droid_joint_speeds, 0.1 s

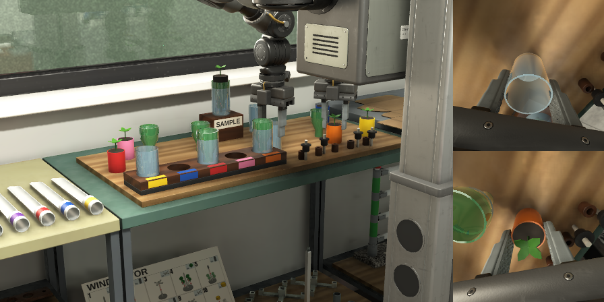R joints 93 29 -125 111 -57 -9 44, 451 -228 66, 0 0 -100, -82 -57 0, 42. L joints 89 -9 -117 80 -63 4 105, 482 -34 73, 0 0 -100, -97 -26 0, 51. Torso joints 768. Base. Camera -857 985 518, 80 -52 -29, -55 -84 -1

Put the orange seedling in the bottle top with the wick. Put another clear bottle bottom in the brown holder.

[0.01, 0.01, 0.00, 0.01, -0.01, 0.00, 0.00, 0.64, 0.00, 0.00, 0.00, 0.00, 0.00, 0.00, 0.00, 0.60, 0.000, 0.000, 0.000, 0.00]
